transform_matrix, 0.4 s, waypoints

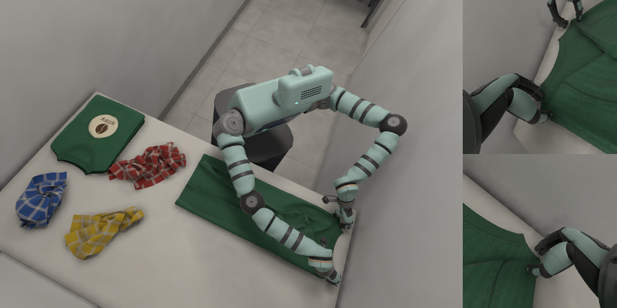R 762 -89 837, 0 0 -100, 88 48 0, 30, tips 13 18 104, 18 61 105, 4 61 105. L 610 87 836, 0 0 -100, -100 -10 0, 30, tips 13 -19 104, 18 -61 105, 4 -61 105. Base. Camera 587 -528 1898, -37 27 -89, 42 90 10
right matrix: -0.477 0.879 -0.001 0.762 0.879 0.477 -0.001 -0.089 -0.001 -0.001 -1.000 0.837; gripper: 0.030; thumb: 0.013 0.018 0.104; index: 0.018 0.061 0.105; middle: 0.004 0.061 0.105
left matrix: 0.096 -0.995 -0.003 0.610 -0.995 -0.096 -0.002 0.087 0.002 0.003 -1.000 0.836; gripper: 0.030; thumb: 0.013 -0.019 0.104; index: 0.018 -0.061 0.105; middle: 0.004 -0.061 0.105
base: 0.000 0.000 0.000

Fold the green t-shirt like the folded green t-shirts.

right matrix: -0.477 0.879 -0.001 0.761 0.879 0.477 -0.002 -0.089 -0.001 -0.002 -1.000 0.833
left matrix: 0.096 -0.995 -0.003 0.610 -0.995 -0.096 -0.002 0.087 0.002 0.003 -1.000 0.833; gripper: 0.031; thumb: 0.012 -0.017 0.104; middle: 0.004 -0.060 0.105
